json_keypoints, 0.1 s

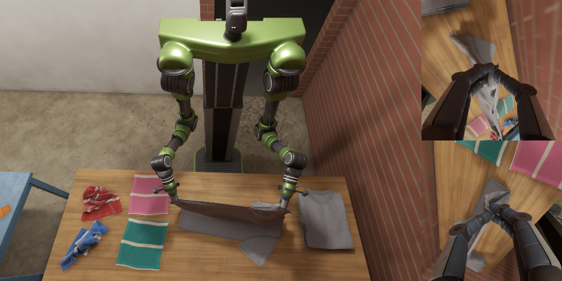R 484 -273 1110, 27 6 -96, -88 -39 -27, 0, tips 0 -7 146, 12 4 147, -12 5 148. L 553 253 1228, 47 -1 -88, 80 -42 43, 0, tips 0 10 146, 12 -4 147, -12 -5 148. Base. Camera 752 -91 2293, -46 1 -89, 1 100 0
{"right": {"points": [452.1, -281.1, 1225.3, 492.8, -269.5, 1112.6, 475.1, -277.3, 1107.2], "thumb": [0.0, -7.0, 146.2], "index": [11.5, 3.8, 147.1], "middle": [-11.5, 5.5, 148.0]}, "left": {"points": [496.5, 253.7, 1334.1, 561.3, 248.8, 1232.7, 545.4, 257.2, 1224.1], "thumb": [0.0, 9.7, 145.9], "index": [11.5, -4.0, 147.2], "middle": [-11.5, -4.6, 147.5]}, "base": [0.0, 0.0, 0.000]}

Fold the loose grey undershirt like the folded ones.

{"right": {"points": [456.8, -283.6, 1257.4, 502.7, -272.2, 1146.6, 485.3, -279.9, 1140.4], "thumb": [0.0, 21.8, 128.3], "index": [11.5, -18.8, 134.7], "middle": [-11.5, -20.1, 134.0]}, "left": {"points": [501.1, 253.3, 1346.8, 568.2, 248.9, 1246.9, 552.5, 257.3, 1237.9], "thumb": [0.0, -20.1, 128.1], "index": [11.5, 18.5, 134.6], "middle": [-11.5, 18.8, 133.8]}, "base": [0.0, 0.1, 0.000]}
